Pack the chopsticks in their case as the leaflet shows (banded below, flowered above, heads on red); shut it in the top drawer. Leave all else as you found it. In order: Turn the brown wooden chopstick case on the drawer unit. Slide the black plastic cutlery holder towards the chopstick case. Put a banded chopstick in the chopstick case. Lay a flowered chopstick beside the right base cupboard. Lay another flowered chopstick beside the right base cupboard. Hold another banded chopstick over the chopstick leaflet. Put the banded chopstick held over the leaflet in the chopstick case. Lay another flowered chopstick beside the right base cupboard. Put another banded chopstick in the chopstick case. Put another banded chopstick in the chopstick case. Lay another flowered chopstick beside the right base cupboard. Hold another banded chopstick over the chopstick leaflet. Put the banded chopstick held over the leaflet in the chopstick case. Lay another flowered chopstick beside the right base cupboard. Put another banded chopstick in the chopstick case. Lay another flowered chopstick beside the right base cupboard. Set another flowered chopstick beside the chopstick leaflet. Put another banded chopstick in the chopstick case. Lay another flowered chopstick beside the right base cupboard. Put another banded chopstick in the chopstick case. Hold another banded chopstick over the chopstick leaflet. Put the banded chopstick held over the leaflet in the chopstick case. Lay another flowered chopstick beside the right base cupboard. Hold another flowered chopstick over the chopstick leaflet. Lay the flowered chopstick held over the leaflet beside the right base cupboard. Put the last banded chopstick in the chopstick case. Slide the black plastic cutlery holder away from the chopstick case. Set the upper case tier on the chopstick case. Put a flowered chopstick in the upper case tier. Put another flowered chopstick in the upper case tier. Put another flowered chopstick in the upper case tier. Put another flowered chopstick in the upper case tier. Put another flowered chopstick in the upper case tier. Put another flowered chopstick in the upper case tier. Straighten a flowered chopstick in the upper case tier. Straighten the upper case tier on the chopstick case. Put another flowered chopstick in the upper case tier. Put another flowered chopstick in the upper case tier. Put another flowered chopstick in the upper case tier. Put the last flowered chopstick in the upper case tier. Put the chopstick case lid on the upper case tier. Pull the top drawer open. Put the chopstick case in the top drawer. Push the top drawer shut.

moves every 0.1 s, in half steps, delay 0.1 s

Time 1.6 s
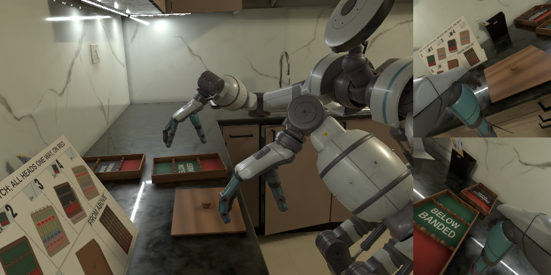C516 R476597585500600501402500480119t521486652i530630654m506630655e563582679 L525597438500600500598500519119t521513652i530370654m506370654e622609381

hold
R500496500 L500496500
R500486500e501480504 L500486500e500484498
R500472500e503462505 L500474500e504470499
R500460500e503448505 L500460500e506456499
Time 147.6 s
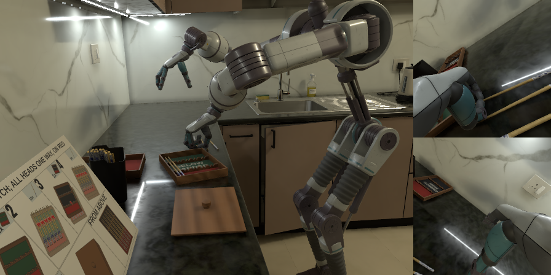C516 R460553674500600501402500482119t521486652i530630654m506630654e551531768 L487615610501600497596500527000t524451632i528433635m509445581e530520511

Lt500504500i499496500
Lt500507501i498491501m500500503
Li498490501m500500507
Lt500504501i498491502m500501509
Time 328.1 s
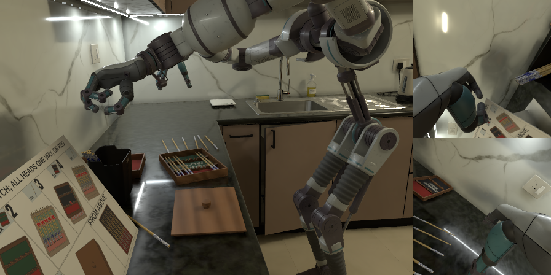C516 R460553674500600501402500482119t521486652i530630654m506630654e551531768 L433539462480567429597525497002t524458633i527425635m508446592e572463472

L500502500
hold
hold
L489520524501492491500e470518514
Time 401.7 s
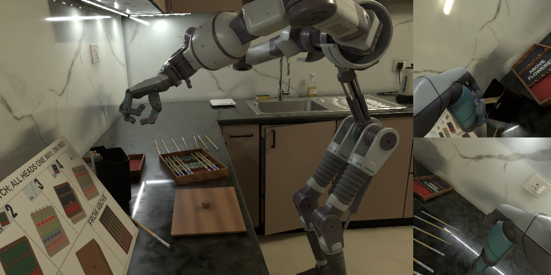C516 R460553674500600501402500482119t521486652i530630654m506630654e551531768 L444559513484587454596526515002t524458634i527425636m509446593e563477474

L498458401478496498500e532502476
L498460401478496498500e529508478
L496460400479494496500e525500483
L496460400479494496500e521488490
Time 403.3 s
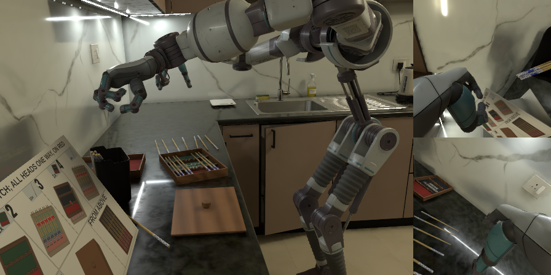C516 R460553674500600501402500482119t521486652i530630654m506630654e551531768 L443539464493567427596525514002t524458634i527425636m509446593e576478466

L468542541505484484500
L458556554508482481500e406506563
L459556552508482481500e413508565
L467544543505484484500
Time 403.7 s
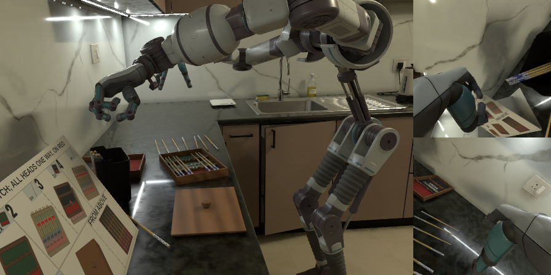C516 R460553674500600501402501482119t521486652i530630654m506630654e551531768 L437548472508571430596514524002t524458634i527425636m509446593e564479473

L477534535506486487500
L485522524505490492500
L488518518503494495500
L491514511500496496500
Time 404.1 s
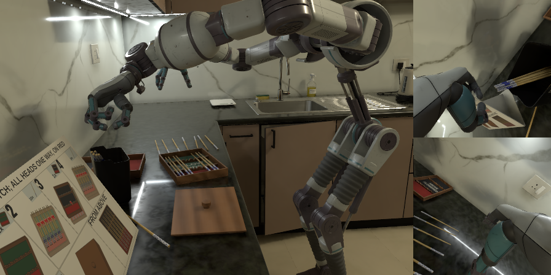C516 R460553674500600501402500482119t521486652i530630654m506630654e551531768 L433554479520572434594505534002t524458634i527425636m509446593e551481483

L493508507
hold
hold
hold
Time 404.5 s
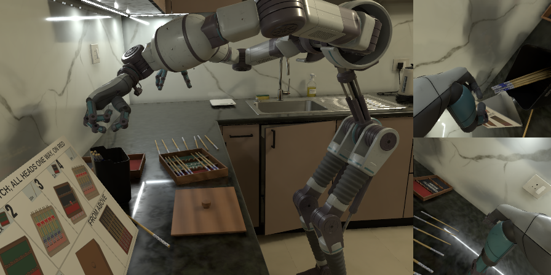C516 R460553674500600501402501482119t521486652i530630654m506630654e551531768 L432556480522572434594503535002t524458634i527425636m509446593e548483486

hold
L501508503499512509500
L501516503497526519500t500497499i500502499m500500499
L503520502496532524500t500499500i500501500m499500500e551508450
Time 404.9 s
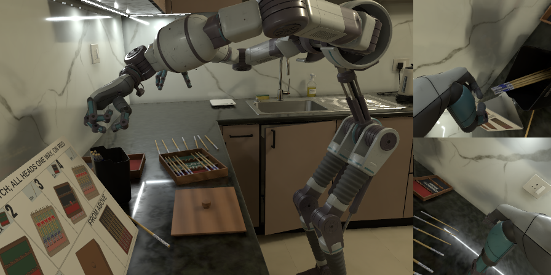C516 R460553674500600501402501482119t521486652i530630654m506630654e551531768 L432557481515572432595507530002t524458634i527425636m509446593e550483485

L506518502496534524500t500498499i500502499m500500499e553508451
L504518505496534524500t500501500i500500501m500500501e551514454
L502526504496534524500t500501500e550522456
L500522504496534524500e552528457
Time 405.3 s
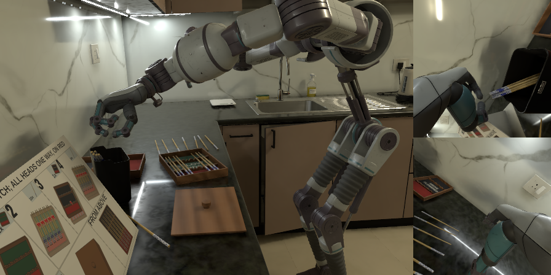C516 R460553674500600501402500482119t521486652i530630654m506630654e551531768 L431560481487570430597524507000t524457633i527427635m509446592e560485475

L502522501496534524500e550536459
L503522499496534524500i500500499e551536462
L503524499496534524500t500499500e549542465
L502522501496534524500
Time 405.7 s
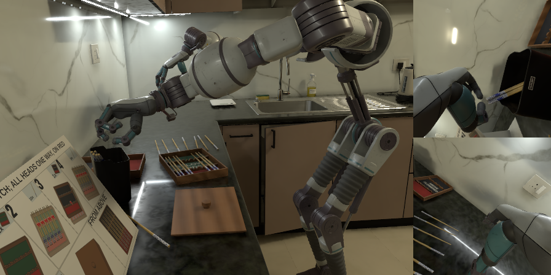C516 R460553674500600501402500482119t521486652i530630654m506630654e551531768 L430564482460564434590539484001t524457633i527426636m509446593e569491467

L502524501496534524500
L500522500496536524500
L501524498496536524500
L501524498495534526500e537556483
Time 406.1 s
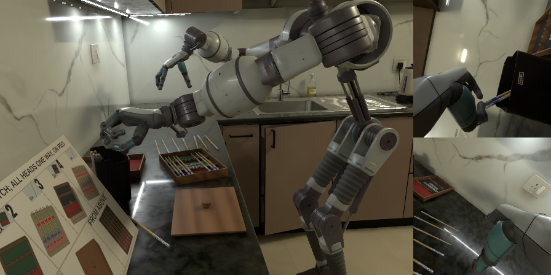C516 R460553674500600501402500482119t521486652i530630654m506630654e551531768 L429568483436554445577552463000t524456633i527426635m509446593e579501461

L501524498495534526500e528554490
L497524498496532524500
L493524496497528519500
L488522492499518513500
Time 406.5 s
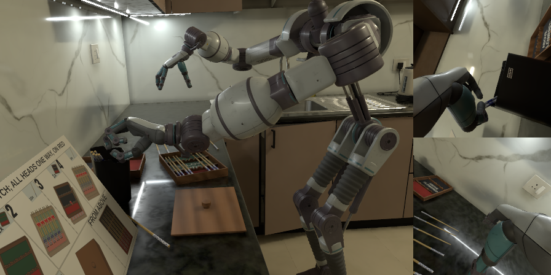C516 R460553674500600501402500482119t521486652i530630654m506630654e551531768 L428572483418540459557562446000t524456633i527426635m509446593e584511459

L482518488500508504500
L476514489
L476512489
L485508493
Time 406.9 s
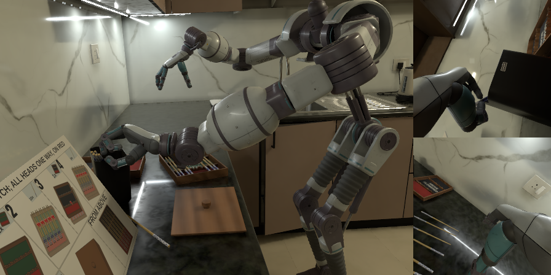C516 R460553674500600501402500482119t521486652i530630654m506630654e551531768 L424575481415537464552564443000t524456633i527426635m509446593e582516461

hold
hold
L501500498
hold
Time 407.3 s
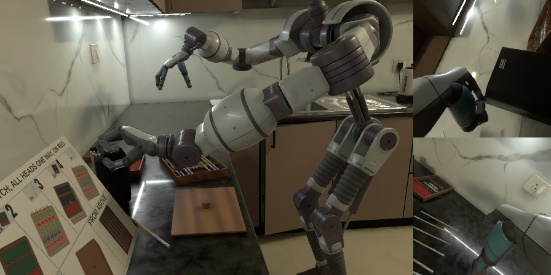C516 R460553674500600501402500482119t521486652i530630654m506630654e551531768 L423576480415537464552564443000t524456633i527426635m509446593e581517461

Lt500499500i500501500
Lt500496500i500504500
hold
Lt500496500i501505500
Lt500501500i500501500
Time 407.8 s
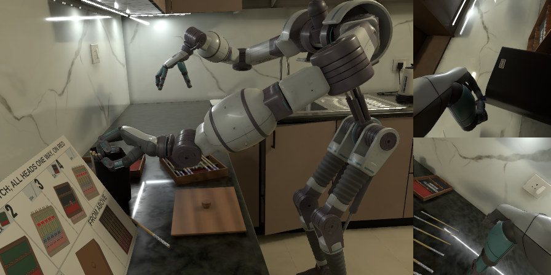C516 R460553674500600501402500482119t521486652i530630654m506630654e551531768 L422576480415537464552564443000t524454633i527429635m509446593e581517461

Lt501499499i501502499m500500498
Lt501498498i500502498m500501496
Lt501496498i501503498
Li500503499m500500496
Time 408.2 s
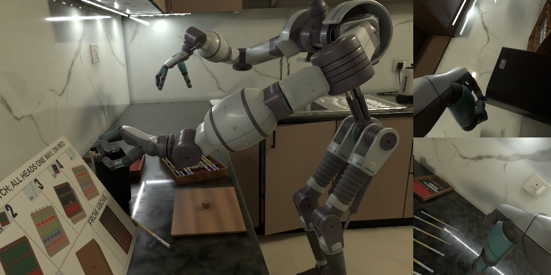C516 R460553674500600501402500482119t521486652i530630654m506630654e551531768 L423576480415537464552564443000t524454633i527430635m509446591e581517461

Lt501497499m500500496
Lm500500496
Lm500500496
hold
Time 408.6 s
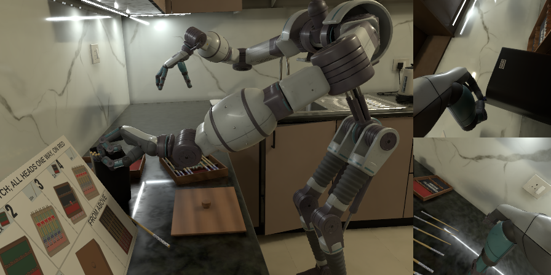C516 R460553674500600501402500482119t521486652i530630654m506630654e551531768 L423576480415537464552564443000t524453633i527430635m509446586e581517461

Lt500499500i500501500m500500499
Lt500501500i500499500m500500502
hold
Li500499500
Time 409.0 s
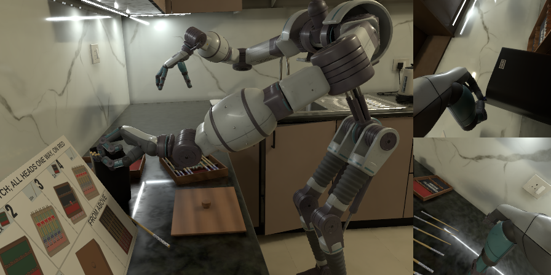C516 R460553674500600501402500482119t521486652i530630654m506630654e551531768 L423576480415537464552564443000t523453633i527430635m509446584e581517461

Lt500502500i500499500
Lt500502500i500498500
hold
hold
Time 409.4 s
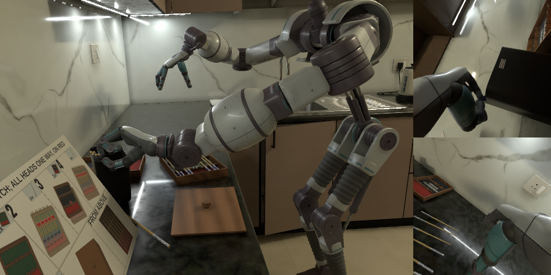C516 R460553674500600501402500482119t521486652i530630654m506630654e551531768 L423576480415537464552564443000t523455633i527429635m509446586e581517461

L502500501m500500503
L503498502
L503498502t501501500m500500504
Lm500500504
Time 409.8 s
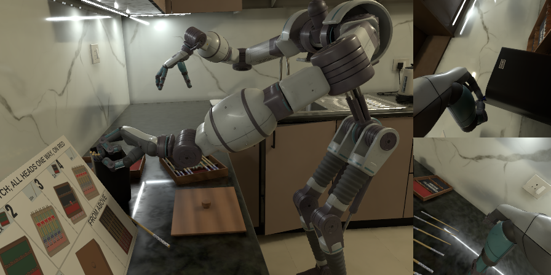C516 R460553674500600501402500482119t521486652i530630654m506630654e551531768 L423576480415537464552564443000t523456633i527427635m509446588e581517461

hold
hold
Lt500498500i500502500m500499501
Lt500495500i500504500
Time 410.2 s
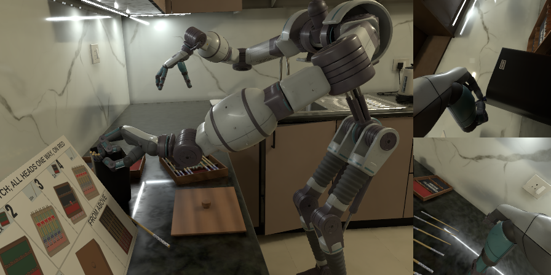C516 R460553674500600501402500482119t521486652i530630654m506630654e551531768 L423576480415537464552564443000t524457633i527427635m509446592e581517461

Li500504500
Lt500496500i500504500
Lt500501500i500501500
Lt501499499i501502499m500500499
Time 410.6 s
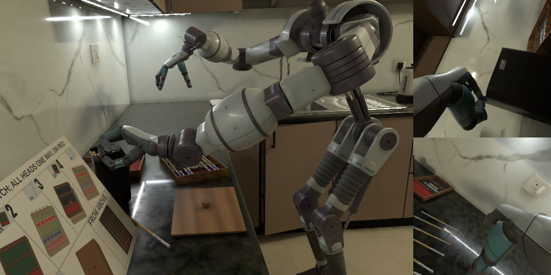C516 R460553674500600501402500482119t521486652i530630654m506630654e551531768 L423576480415537464552564443000t524453634i527430636m509446592e581517461

Lt501498498i501503498m500501496
Lt501496498i501504498
Lm500500496
Lm500500496
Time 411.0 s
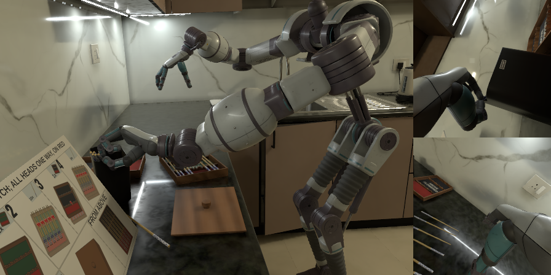C516 R460553674500600501402500482119t521486652i530630654m506630654e551531768 L423576480415537464552564443000t524453633i528431635m509446589e581517461

Lm500500496
Lm500500496
L501500498m500500496
L501492491
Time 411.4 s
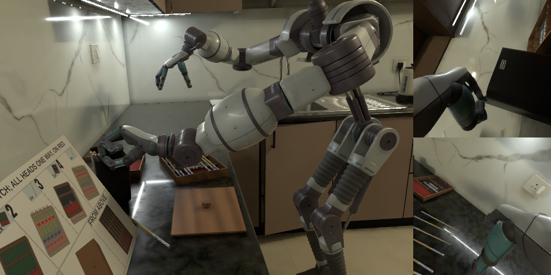C516 R460553674500600501402500482119t521486652i530630654m506630654e551531768 L423576480415537464552563443000t524453633i528431635m509446584e581517461

L501484484m500499497
L502480478t500498499i500502499m500499499
L502476475i500502499
L503466466501498498500e513478492
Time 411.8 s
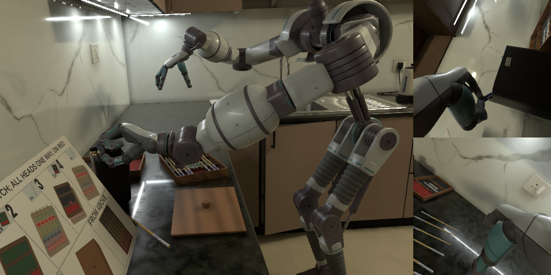C516 R460553674500600501402500482119t521486652i530630654m506630654e551531768 L423573477415537464552563443000t524453633i528432635m509445581e583516460

L501456458500496496500t500497499e517470489
L501448451500494493500e520468487
L502450449500494493500e520472487
L502452453500494493500i501503499
